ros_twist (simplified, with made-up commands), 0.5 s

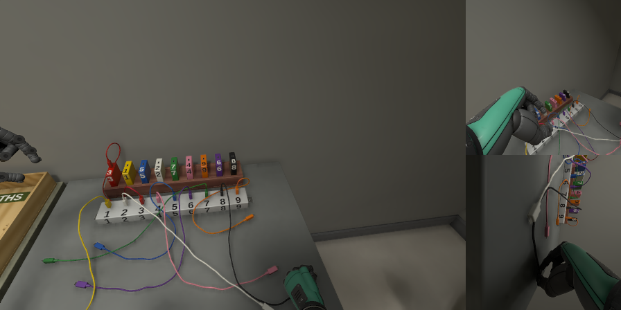R 290 -247 16, 38 -67 -63, 87 50 -1, 1, tips 15 36 123, 17 60 124, 7 44 67, -10 40 59, -21 40 53. L 423 312 384, 3 -57 -82, -91 33 -26, 13, tips 15 -27 124, 15 -67 126, 6 -44 74, -10 -40 66, -22 -39 60. Base. Head -8 40. Camera 91 -12 656, 75 -11 -65, -14 -99 0

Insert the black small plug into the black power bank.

right_twist: {linear: {x: -0.001, y: 0.000, z: 0.028}, angular: {x: 0.00, y: 0.00, z: 0.00}}
right_gripper: {position: 0.000}
right_thumb: {thumb_x: -0.002, thumb_y: -0.017, thumb_z: 0.008}
right_index: {index_x: -0.005, index_y: 0.019, index_z: 0.008}
right_middle: {middle_x: 0.000, middle_y: 0.002, middle_z: -0.007}
right_ring: {ring_x: 0.001, ring_y: 0.004, ring_z: -0.002}
right_little: {little_x: 0.000, little_y: 0.001, little_z: -0.003}
left_twist: {linear: {x: 0.000, y: 0.000, z: 0.000}, angular: {x: 0.00, y: 0.00, z: 0.00}}
left_gripper: {position: 0.013}
left_thumb: {thumb_x: 0.000, thumb_y: 0.000, thumb_z: 0.000}
left_index: {index_x: 0.000, index_y: 0.000, index_z: 0.000}
left_middle: {middle_x: 0.000, middle_y: 0.000, middle_z: 0.000}
left_ring: {ring_x: 0.000, ring_y: 0.000, ring_z: 0.000}
left_little: {little_x: 0.000, little_y: 0.000, little_z: 0.000}
cmd_vel: {linear: {x: 0.000, y: 0.000}, angular: {z: 0.000}}
head: {pan: 0.00, tilt: 0.00}
